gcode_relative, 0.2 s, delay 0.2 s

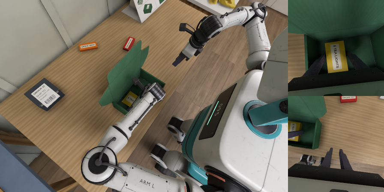R 368 -251 142, 21 0 -98, 0 -100 0, 28. L 440 31 20, 34 1 -94, 1 -100 0, 94. Base. Camera 299 260 743, 15 -37 -92, -82 -56 9

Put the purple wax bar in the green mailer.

T1 G91 G1 X-3.2 Y-12.1 Z3.0 A0.0 B1.1 C0.0 S27.7
T2 G91 G1 X0.0 Y0.0 Z16.8 A0.0 B0.0 C0.0 S96.0
